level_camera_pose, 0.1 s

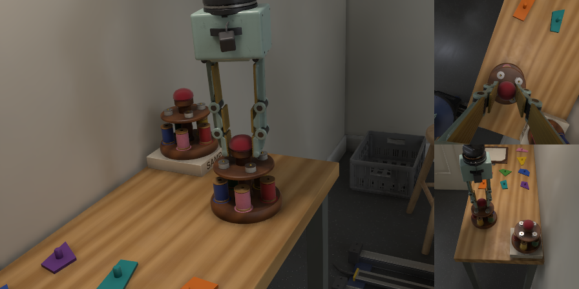R 13 351 825, 0 100 0, -96 0 27, 44. Camera 487, -4 39 92, 100 9 0
R503588456500600500404500527044

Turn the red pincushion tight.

R503588456500600500404500528060
